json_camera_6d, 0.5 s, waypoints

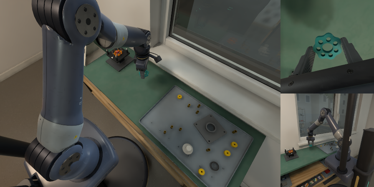R 21 -121 746, 8 51 85, -23 84 -49, 56. Base. Camera 691, -7 -51 -86
{"arm": {"position": [0.021, -0.121, 0.746], "rotation": [0.969, 0.162, -0.187, -0.234, 0.842, -0.486], "gripper": 0.056}, "base": [0.000, 0.000, 0.000]}

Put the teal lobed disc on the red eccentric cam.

{"arm": {"position": [-0.111, -0.266, 0.804], "rotation": [0.937, 0.258, -0.236, -0.342, 0.818, -0.462], "gripper": 0.046}, "base": [0.000, 0.000, 0.000]}
